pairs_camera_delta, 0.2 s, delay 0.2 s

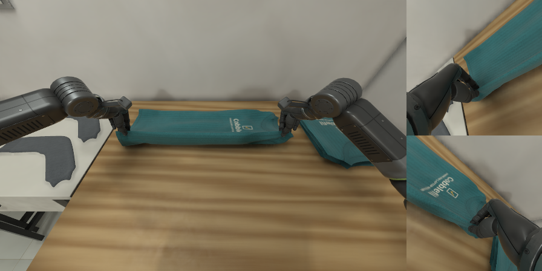R 294 -16 562, 1 73 68, 1 -68 73, 0, tips 14 36 125, 17 51 126, 4 51 126, -12 47 122, -28 49 109. L -286 -19 565, -1 73 68, 0 68 -73, 0, tips 11 -37 125, 18 -51 126, 5 -51 126, -12 -47 122, -28 -49 109. Base. Head 0 35. Camera 464, 0 -71 -70

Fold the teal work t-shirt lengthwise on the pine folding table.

R: position x=+0 y=+49 z=-1 rotation rx=-0.4 ry=+0.0 rz=+0.0 thumb thumb_x=+3 thumb_y=+27 thumb_z=-11 index index_x=+3 index_y=-15 index_z=-6 middle middle_x=+1 middle_y=-8 middle_z=-4 ring ring_x=+0 ring_y=+0 ring_z=+0 little little_x=+0 little_y=+1 little_z=+0 | L: position x=+0 y=+49 z=-1 rotation rx=-0.2 ry=+0.1 rz=+0.0 thumb thumb_x=+6 thumb_y=-25 thumb_z=-10 index index_x=+2 index_y=+15 index_z=-6 middle middle_x=+0 middle_y=+7 middle_z=-4 ring ring_x=+0 ring_y=+0 ring_z=+0 little little_x=+0 little_y=+0 little_z=+0 | base forward=+0 left=+0 turn_left=+0.0 | head pan=-0.1 tilt=+0.0
